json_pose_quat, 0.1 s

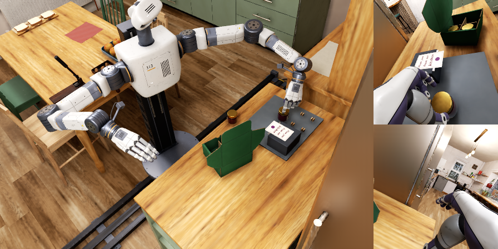R 590 -301 352, 42 37 -83, 84 19 51, 96, tips 15 -12 123, 21 106 124, 4 106 125, -13 107 122, -28 104 102. L 579 445 105, -16 -14 -98, -65 76 0, 40, tips 15 -9 125, 15 -85 126, 6 -43 74, -10 -40 66, -22 -39 59. Base. Camera 1327 -473 1288, -60 29 -74, 54 83 -12
{"right": {"position": [0.590, -0.301, 0.352], "rotation": [0.060, 0.569, 0.768, 0.286], "gripper": 0.096, "thumb": [0.015, -0.012, 0.123], "index": [0.021, 0.106, 0.124], "middle": [0.004, 0.106, 0.125], "ring": [-0.013, 0.107, 0.122], "little": [-0.028, 0.104, 0.102]}, "left": {"position": [0.579, 0.445, 0.105], "rotation": [0.099, 0.342, -0.934, 0.036], "gripper": 0.040, "thumb": [0.015, -0.009, 0.125], "index": [0.015, -0.085, 0.126], "middle": [0.006, -0.043, 0.074], "ring": [-0.010, -0.040, 0.066], "little": [-0.022, -0.039, 0.059]}, "base": [0.000, 0.000, 0.000]}

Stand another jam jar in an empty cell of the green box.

{"left": {"position": [0.580, 0.445, 0.082], "gripper": 0.044, "thumb": [0.015, -0.007, 0.125], "index": [0.015, -0.087, 0.126], "little": [-0.021, -0.039, 0.059]}}
